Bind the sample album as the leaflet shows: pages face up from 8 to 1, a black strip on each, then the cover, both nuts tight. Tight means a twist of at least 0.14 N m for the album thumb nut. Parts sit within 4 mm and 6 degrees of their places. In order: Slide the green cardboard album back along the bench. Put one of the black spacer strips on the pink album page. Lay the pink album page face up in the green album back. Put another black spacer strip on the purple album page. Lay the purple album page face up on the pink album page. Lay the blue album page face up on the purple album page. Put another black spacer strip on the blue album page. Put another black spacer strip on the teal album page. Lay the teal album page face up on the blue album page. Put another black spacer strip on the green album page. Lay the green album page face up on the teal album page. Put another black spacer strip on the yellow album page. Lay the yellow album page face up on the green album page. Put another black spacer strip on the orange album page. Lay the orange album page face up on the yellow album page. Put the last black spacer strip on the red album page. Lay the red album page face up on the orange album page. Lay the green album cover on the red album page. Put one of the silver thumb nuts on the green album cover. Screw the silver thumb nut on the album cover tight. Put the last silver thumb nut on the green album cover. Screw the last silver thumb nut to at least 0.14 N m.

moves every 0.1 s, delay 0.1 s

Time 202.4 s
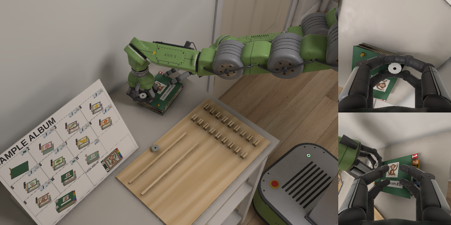C553 R495793506416554489528560575022t518481647i518519646m482519647r482481646e622739510 L469801487501600499405501532000t519505630i518497631m482496631r482504631e543728466

L501500499500514500500t500504499i500497497m500498497r500502497
Lt500511500i500488500m500489499r500511499
Li500487501m500488500r500512500
Rm500518504 L501498500t500508501m500490502
Lm500496501r500505501
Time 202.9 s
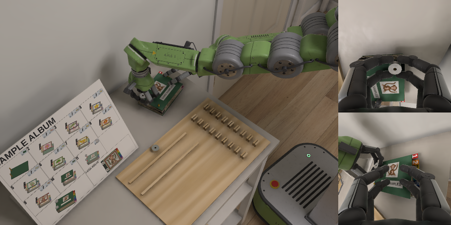C553 R495793506416554489528560575022t518481647i518519646m482519646r482481646e622739510 L469802487501600499419501559012t519515630i518486630m482486630r482514630e543728466

Lr500502501
L502499500500496500500
L502500500500477500500t500499500
L502500500500457501500
L502499500500446501500r500499500
